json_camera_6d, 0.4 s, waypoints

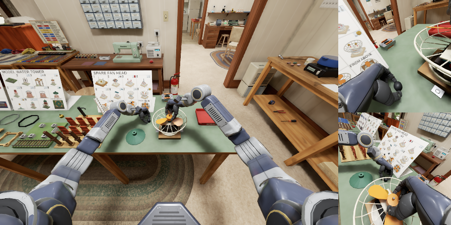R 2 20 647, -27 81 52, -59 -57 57, 20, tips 15 21 125, 15 70 126, 6 44 74, -10 40 66, -22 39 60. L -150 51 791, 32 75 58, -36 66 -66, 15, tips 16 -27 125, 15 -69 126, 7 -45 63, -10 -43 56, -22 -42 51. Base. Head 0 45. Camera 609, -1 -71 -71
{"right": {"position": [0.002, 0.020, 0.647], "rotation": [-0.759, 0.153, -0.633, -0.591, -0.571, 0.570], "gripper": 0.020, "thumb": [0.015, 0.021, 0.125], "index": [0.015, 0.070, 0.126], "middle": [0.006, 0.044, 0.074], "ring": [-0.010, 0.040, 0.066], "little": [-0.022, 0.039, 0.060]}, "left": {"position": [-0.150, 0.051, 0.791], "rotation": [0.877, -0.009, -0.481, -0.355, 0.662, -0.660], "gripper": 0.015, "thumb": [0.016, -0.027, 0.125], "index": [0.015, -0.069, 0.126], "middle": [0.007, -0.045, 0.063], "ring": [-0.010, -0.043, 0.056], "little": [-0.022, -0.042, 0.051]}, "base": [0.000, 0.000, 0.000], "head": [0.001, 0.786]}

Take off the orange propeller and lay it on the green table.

{"right": {"position": [0.002, 0.020, 0.648], "rotation": [-0.759, 0.153, -0.633, -0.591, -0.571, 0.570], "gripper": 0.003, "thumb": [0.016, 0.034, 0.122], "index": [0.017, 0.057, 0.123], "middle": [0.006, 0.044, 0.072], "ring": [-0.010, 0.040, 0.064], "little": [-0.021, 0.039, 0.057]}, "left": {"position": [-0.150, 0.051, 0.792], "rotation": [0.876, -0.009, -0.481, -0.355, 0.662, -0.659], "gripper": 0.029, "thumb": [0.015, -0.017, 0.124], "index": [0.015, -0.076, 0.125], "middle": [0.006, -0.044, 0.073], "ring": [-0.010, -0.041, 0.062], "little": [-0.021, -0.040, 0.056]}, "base": [0.000, 0.000, 0.001], "head": [-0.001, 0.786]}
